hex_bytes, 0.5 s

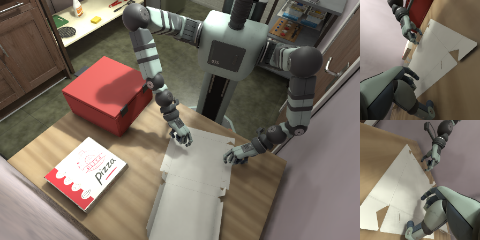R 66 783 456, -4 96 -28, 78 -14 -61, 38, tips 12 4 95, 12 74 97, 5 36 62, -8 34 56. L 282 785 368, -14 95 -28, 98 16 7, 38, tips 13 -5 96, 13 -74 97, 5 -37 62, -8 -34 55. Base. Camera 800, 7 81 59, 100 -8 0

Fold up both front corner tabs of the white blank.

82480486E8008008008568008008008008008008008008008008008008258078667FE7FA815876800800800800800800800800800800800800800800800
